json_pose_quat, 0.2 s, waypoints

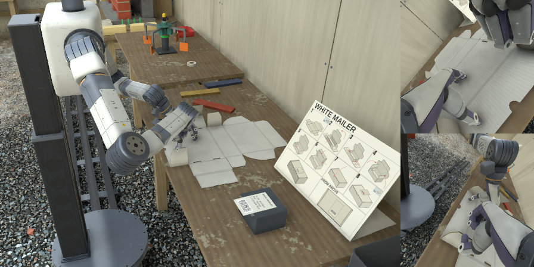R 353 -159 67, 1 -1 -100, -4 100 -1, 6, tips 16 19 106, 20 35 72, 6 43 74, -10 40 66, -21 39 60. L 405 -16 14, 3 -1 -100, -95 31 -3, 96, tips 15 12 122, 21 -106 124, 6 -110 125, -12 -107 122, -28 -104 102. Base. Camera 102 -1384 883, 23 82 -52, 96 -27 1
{"right": {"position": [0.353, -0.159, 0.067], "rotation": [0.004, -0.019, 1.000, -0.004], "gripper": 0.006, "thumb": [0.016, 0.019, 0.106], "index": [0.020, 0.035, 0.072], "middle": [0.006, 0.043, 0.074], "ring": [-0.010, 0.040, 0.066], "little": [-0.021, 0.039, 0.060]}, "left": {"position": [0.405, -0.016, 0.014], "rotation": [0.009, -0.589, 0.808, -0.009], "gripper": 0.096, "thumb": [0.015, 0.012, 0.122], "index": [0.021, -0.106, 0.124], "middle": [0.006, -0.110, 0.125], "ring": [-0.012, -0.107, 0.122], "little": [-0.028, -0.104, 0.102]}, "base": [0.000, 0.000, 0.000]}

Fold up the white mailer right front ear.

{"right": {"position": [0.352, -0.129, 0.043], "rotation": [0.001, -0.020, 1.000, 0.000], "gripper": 0.007, "thumb": [0.016, 0.016, 0.106], "ring": [-0.010, 0.040, 0.065]}, "left": {"position": [0.404, -0.017, 0.006], "rotation": [0.000, -0.589, 0.808, 0.000], "thumb": [0.020, 0.011, 0.123], "middle": [0.006, -0.107, 0.127], "ring": [-0.012, -0.107, 0.121]}}
